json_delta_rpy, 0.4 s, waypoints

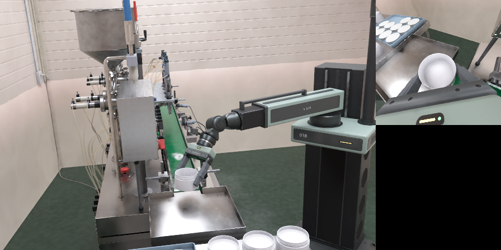R 801 -262 169, 74 -5 -67, -7 -100 0, 91. Camera 1861 621 824, -74 -60 -30, -62 79 -5

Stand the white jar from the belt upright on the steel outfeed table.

{"arm": {"position": {"x": 58.3, "y": 70.4, "z": -7.7}, "rotation": {"roll": 0.2, "pitch": 2.0, "yaw": 4.7}, "grip": 0.79}}
